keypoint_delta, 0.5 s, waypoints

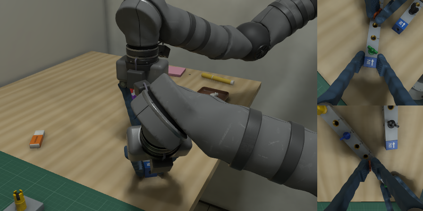R -31 356 580, 0 100 0, 95 0 -31, 4. L -12 387 487, -11 81 57, 98 0 19, 24. Camera 1207, 1 46 89, 100 -1 0

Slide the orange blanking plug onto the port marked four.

R497500516504501498495500501 L500500500476500495524499504
